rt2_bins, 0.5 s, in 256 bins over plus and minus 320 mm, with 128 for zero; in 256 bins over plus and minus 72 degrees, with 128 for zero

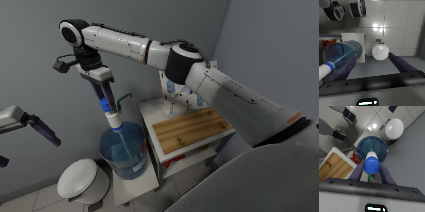R 562 -24 206, 0 0 -100, 89 46 0, 52. L 504 249 155, 0 0 -100, 0 100 0, 128. Base. Head -30 41. Camera 143 -42 508, 65 -37 -66, -50 -87 0

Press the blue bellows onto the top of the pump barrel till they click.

0 128 127 121 128 128 128 170 128 128 128 128 128 128 0 128 128 128 128 128
